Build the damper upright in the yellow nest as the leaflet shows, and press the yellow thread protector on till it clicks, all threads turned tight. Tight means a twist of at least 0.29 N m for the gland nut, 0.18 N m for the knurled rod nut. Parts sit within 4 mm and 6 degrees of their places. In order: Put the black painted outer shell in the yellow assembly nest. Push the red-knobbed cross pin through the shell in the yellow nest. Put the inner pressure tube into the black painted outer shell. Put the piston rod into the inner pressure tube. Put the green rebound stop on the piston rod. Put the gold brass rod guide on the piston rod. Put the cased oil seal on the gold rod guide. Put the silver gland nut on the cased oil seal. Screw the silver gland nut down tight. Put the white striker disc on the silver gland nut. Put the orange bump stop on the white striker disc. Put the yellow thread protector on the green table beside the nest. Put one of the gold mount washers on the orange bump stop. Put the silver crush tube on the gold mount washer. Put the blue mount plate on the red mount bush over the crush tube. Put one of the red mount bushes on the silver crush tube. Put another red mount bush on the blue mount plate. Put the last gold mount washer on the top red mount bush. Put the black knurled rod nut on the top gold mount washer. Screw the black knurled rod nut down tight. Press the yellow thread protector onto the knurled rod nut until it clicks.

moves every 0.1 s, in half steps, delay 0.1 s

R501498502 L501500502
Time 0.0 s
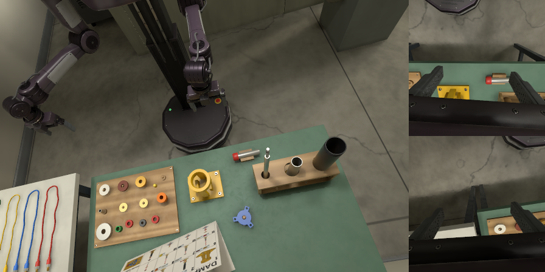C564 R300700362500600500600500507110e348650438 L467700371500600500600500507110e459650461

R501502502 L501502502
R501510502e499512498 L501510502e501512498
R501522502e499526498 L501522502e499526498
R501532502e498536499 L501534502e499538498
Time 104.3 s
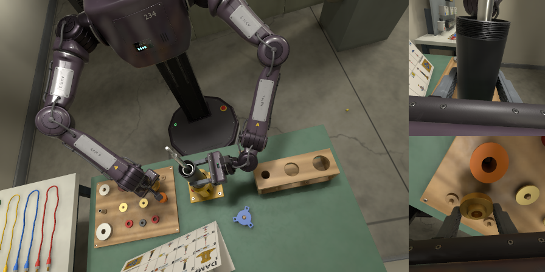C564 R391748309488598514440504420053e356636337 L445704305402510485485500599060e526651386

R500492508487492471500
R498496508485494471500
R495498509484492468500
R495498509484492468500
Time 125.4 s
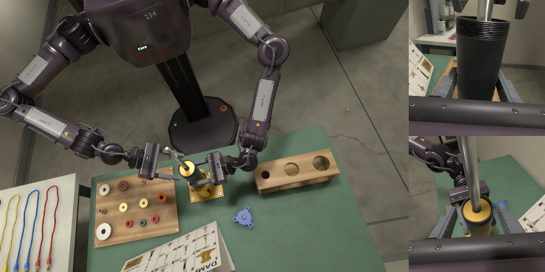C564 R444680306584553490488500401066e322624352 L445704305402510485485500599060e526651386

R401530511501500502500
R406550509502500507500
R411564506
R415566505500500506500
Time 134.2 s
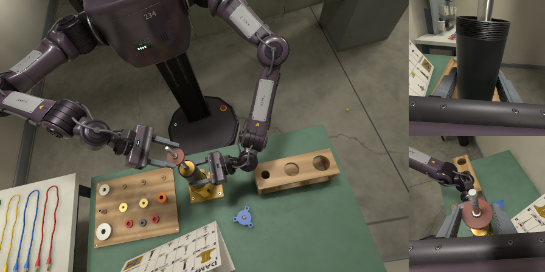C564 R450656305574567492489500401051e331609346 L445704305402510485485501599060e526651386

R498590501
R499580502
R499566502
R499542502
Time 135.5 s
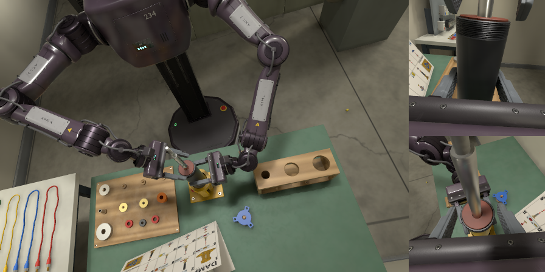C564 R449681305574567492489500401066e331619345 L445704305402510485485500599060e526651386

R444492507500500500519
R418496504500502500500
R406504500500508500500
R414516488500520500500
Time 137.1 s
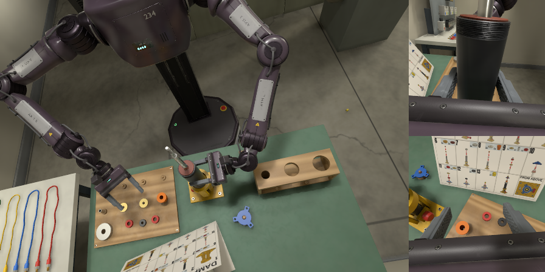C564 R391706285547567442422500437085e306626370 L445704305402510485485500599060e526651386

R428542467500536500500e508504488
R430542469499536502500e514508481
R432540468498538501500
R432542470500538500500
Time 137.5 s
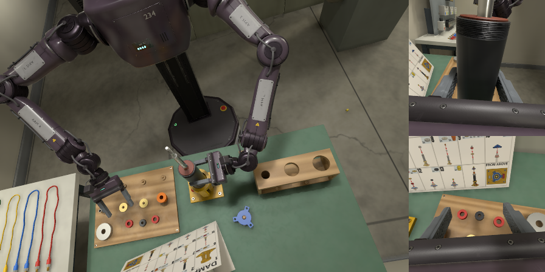C564 R373717276527567431407500464085e307627369 L445704305402510485485500599060e526651386

R430540469500536500500
R429542471500536500500
R430544474500536500500
R431544472499536502500
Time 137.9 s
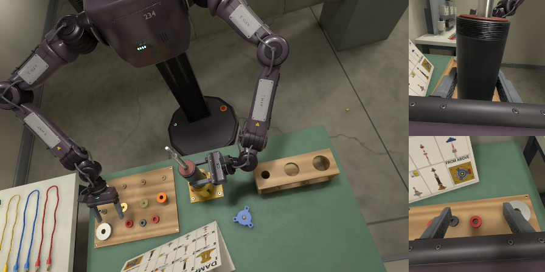C564 R357727269507567426400501491085e310631366 L445704305402510485485500599060e526651386

R430546469499534502500
R426554468500526500500
R427556471500520500500
R440546477499514502500
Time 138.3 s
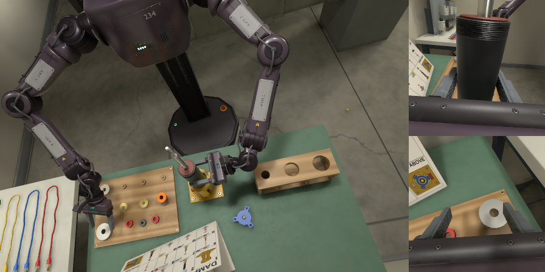C564 R341739262490567427401500514085e315637361 L445704305402510485485500599060e526651386

R461530485499508502500e529522477
R481514495500504500500
R496500499498502499500
hold
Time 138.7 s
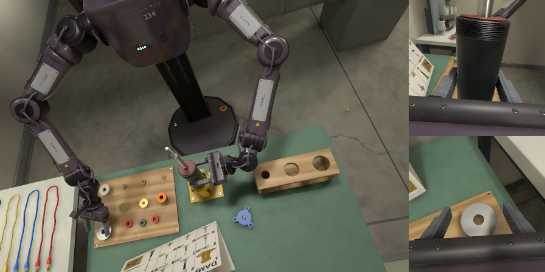C564 R333745259486567427402500520085e320642357 L445704305402510485485500599060e526651386

hold
R499514502
R499532502
R501538502
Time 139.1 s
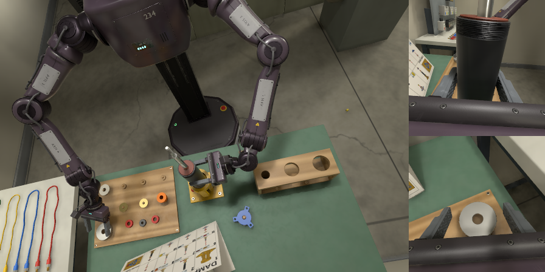C564 R333748259485567427402500520085e321643357 L445704305402510485485501599060e526651386

R503536503
R503528503
R501516502
R499506504
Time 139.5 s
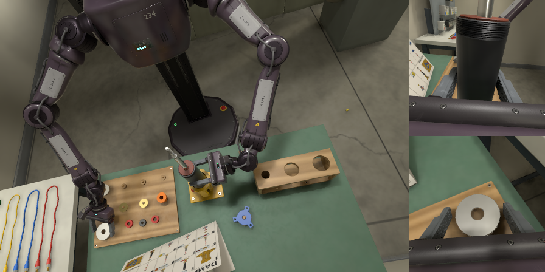C564 R333755258485567427402500520085e325649356 L445704305402510485485500599060e526651386

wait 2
R501496502500500500460
R501496502500500500460
R501498502500500500460
hold
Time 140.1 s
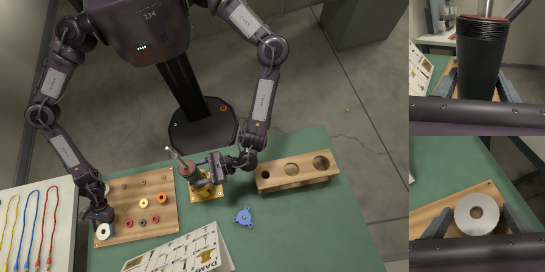C564 R333756259485567427402500520085e326649355 L445704305402510485485500599060e526651386

hold
R501496502500500500460
R501492502500500500490
R501474502500500500490
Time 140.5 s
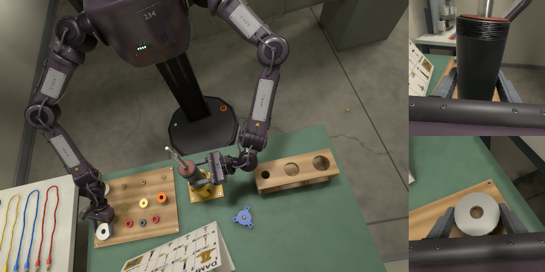C564 R333756259485567427402500520072e326649355 L445704305402510485485500599060e526651386

R501448502500500500490
R503422503
R509406505498498499500
R526412510498488499500
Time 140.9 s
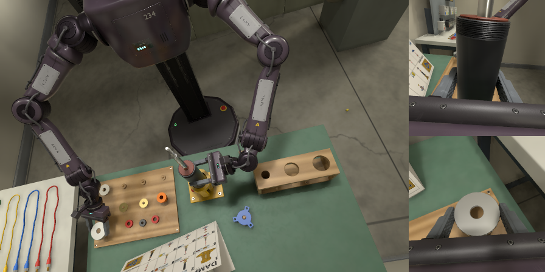C564 R334744259486567427402501520072e320643357 L445704305402510485485500599060e526651386

R543428516499478502500
R560444521499470502500
R570452524500464500500
R573456527498462499500
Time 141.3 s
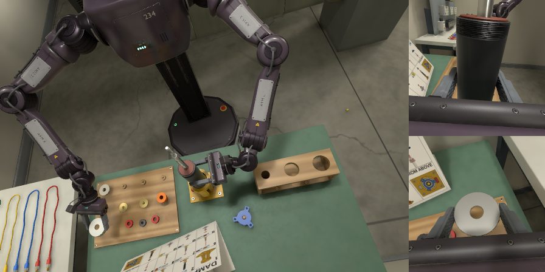C564 R344730263499567426400500501072e312634363 L445704305402510485485500599060e526651386

R575456528498464499500
R575456530500464500500e492480506
R573454529500464500500
R573454529500464500500
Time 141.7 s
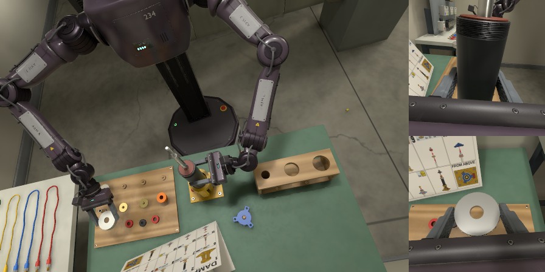C564 R360721268519567428404500474072e308630367 L445704305402510485485500599060e526651386

R570454531501464498500
R568450530501462498500
R564448531500462500500
R562446532500464500500
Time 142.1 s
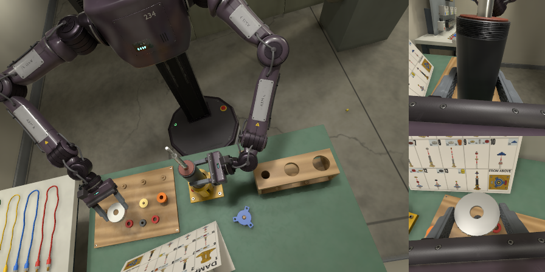C564 R374712274537567435413500451072e306627370 L445704305402510485485500599060e526651386

R560444532498464499500
R559436534498468499500
R560428536500470500500
R561418540500472500500
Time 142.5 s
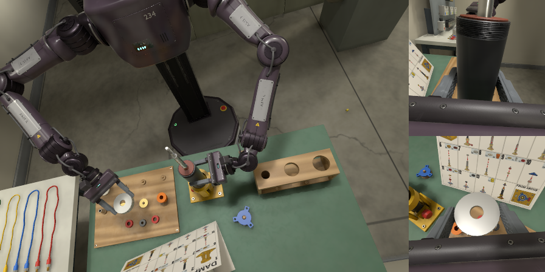C564 R389698281554567448431500428072e305624371 L445704305402510485485500599060e526651386

R559412540500474500500
R553408540500476500500
R547404538500476500500e507476491
R545402540500474500500
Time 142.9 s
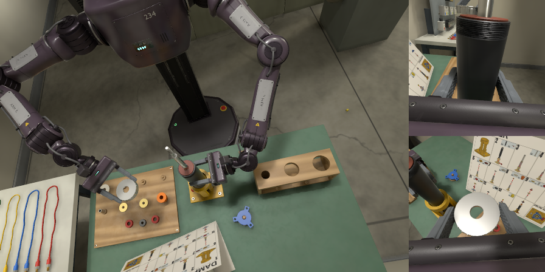C564 R399682289562567459445500417072e305621372 L445704305402510485485500599060e526651386

R543402539500474500500
R541404539500476500500
R541402539500476500500
R541402539500476500500
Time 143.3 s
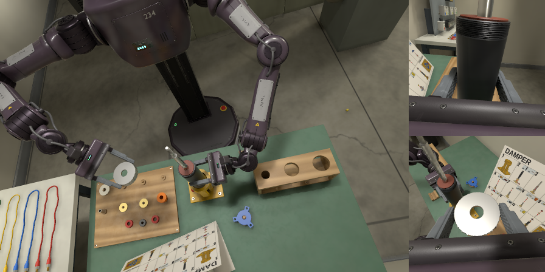C564 R410658298569567473464499407072e306616370 L445704305402510485485500599060e526651386

R543400539501476498500e527464472
R545404538501476498500
R550412535500476500500
R561436526500482500500
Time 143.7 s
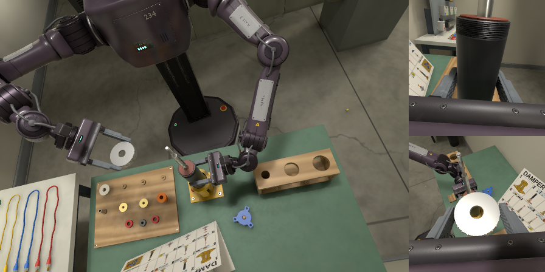C564 R418640305573567484479500402072e310609365 L445704305402510485485500599060e526651386

R571462514500490500500
R563482506
R546496501
R521498500
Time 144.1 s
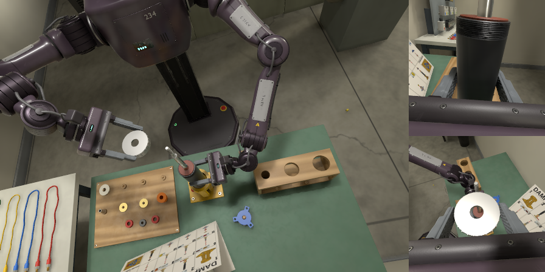C564 R433631308574567492489500401072e319603356 L445704305402510485485500599060e526651386

R503498503
hold
hold
R525500501
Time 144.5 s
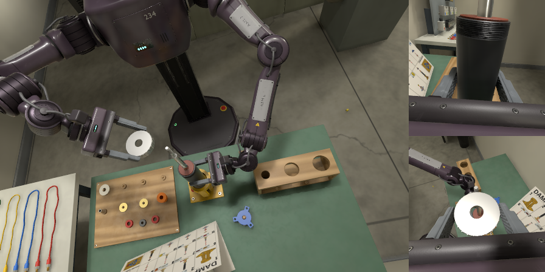C564 R434631308574567491488500401072e321603355 L445704305402510485485500599060e526651386

R551502498
R564502495
R562502495e548486470
R546506499e538492477
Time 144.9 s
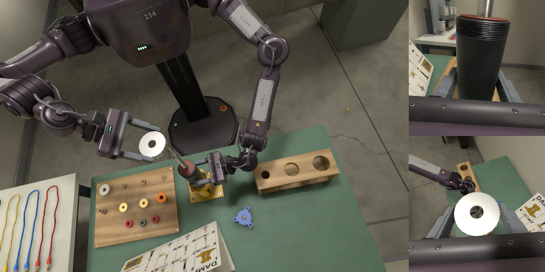C564 R445632306574567492489500401072e327602350 L445704305402510485485500599060e526651386

R529512500e525500484
R512522501e511508491
R501532502
R499552504
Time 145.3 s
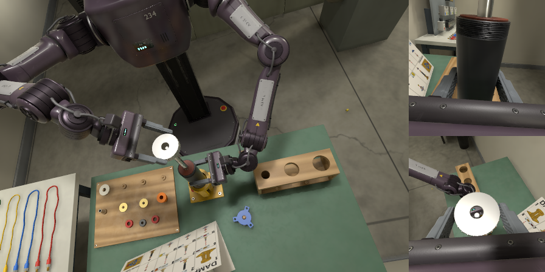C564 R451637305574567491488500401072e333601347 L445704305402510485485500599060e526651386

R497568503
R499560502
R499544502
R499546504
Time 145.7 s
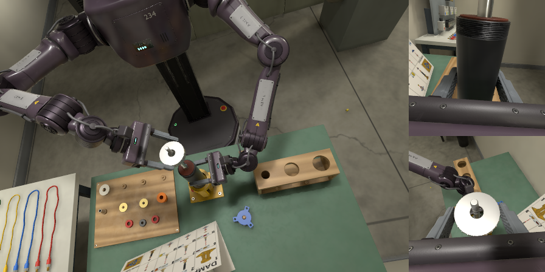C564 R450650305574567491488500401072e331607346 L445704305402510485485500599060e526651386

R499558504
R499578502
R499590502e504532493
R499586502
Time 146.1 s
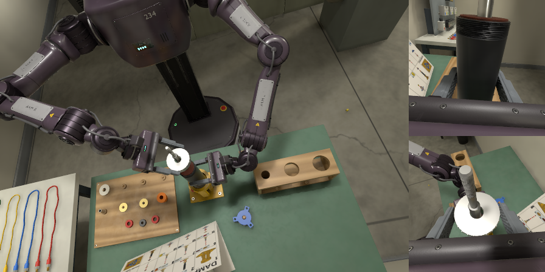C564 R450665305574567491488500401072e331612345 L445704305402510485485501599060e526651386

R499572502
R499550504
R499530504500502500500
R499514502500518500500
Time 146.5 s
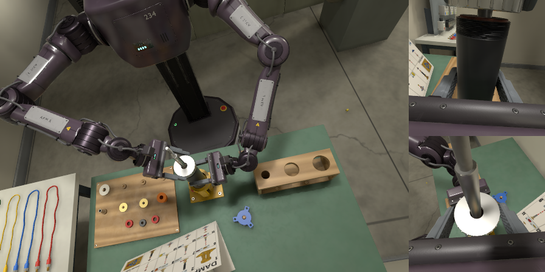C564 R450679305574567491488500401072e332618344 L445704305402510485485500599060e526651386

R499506502500538500500
R498502501500554500500
R498500499498562499500
R498502499500566500500e533500480
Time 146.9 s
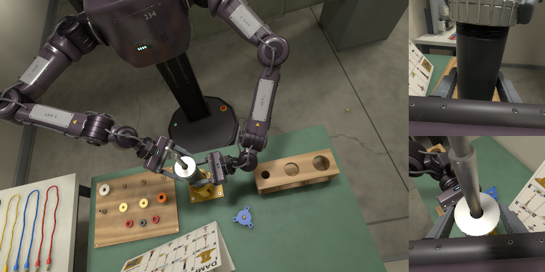C564 R450682305569567473463500407072e331621345 L445704305402510485485500599060e526651386

R498502499500568500500
R498502499500570500500
R498502499500568500500
R496502501500566500500
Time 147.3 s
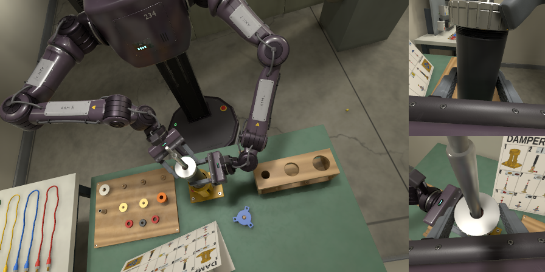C564 R449683304543567439418500442072e342621339 L445704305402510485485501599060e526651386

R498502501500564500500e643500474
R501502504500556500500e648436490
R499502504500546500500e634390511
R495500503501530502500e584416518
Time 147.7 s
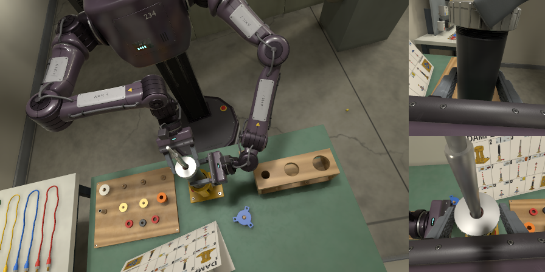C564 R449683304513566426401501483072e371616334 L446704305402510485485501599060e526651386

R496500501501512502500
hold
hold
R497498503500500500500
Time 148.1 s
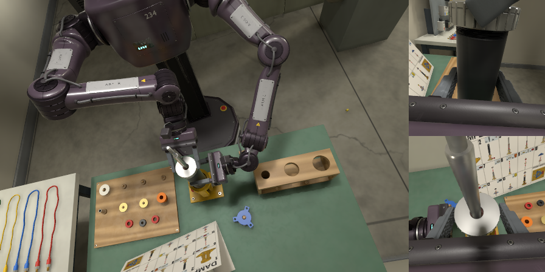C564 R449683304506567426400501492072e382606336 L446704305402510485485500599060e526651386

hold
hold
hold
hold
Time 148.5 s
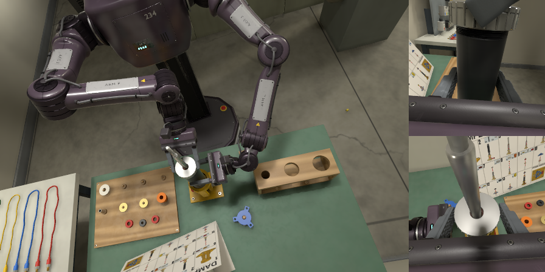C564 R449683304506567426400500492072e382606336 L446704305402510485485501599060e526651386

hold
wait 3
R499498504500502500516e508496502
R499500502500500500500e509486505
R500502500501474502500e458474501
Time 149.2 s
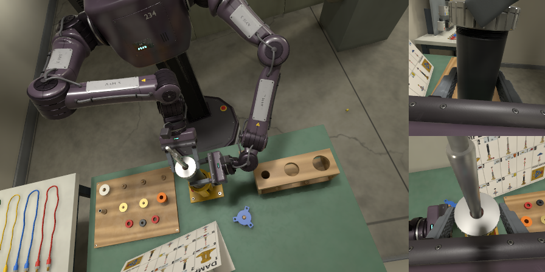C564 R449683304506567426400501493072e382605336 L445704305402510485485501599060e526651386

R501502502501444502500
R498500501500432500500e358486503
R497498503501428498500
R500496506501426498500
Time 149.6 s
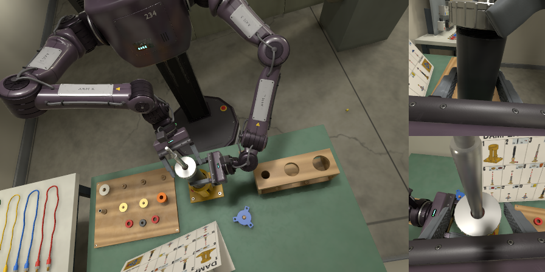C564 R449684304533568434411499455088e365600337 L445704305402510485485500599060e526651386

R502496507501420498500
R504494507499412498500
R503494505499406498500e434544519
R500496506500396500500e464572502
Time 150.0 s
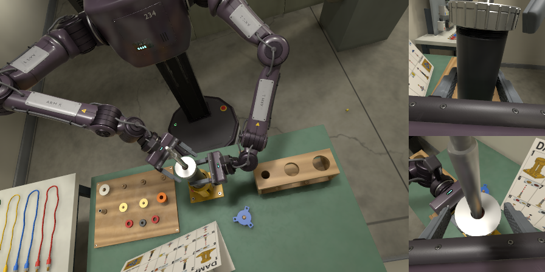C564 R451683305565567466454500411088e340602343 L445704305402510485485501599060e526651386

R498500508500392500500e511556484
R498500508501392498500
R499500510502392499500
R497498510502396499500
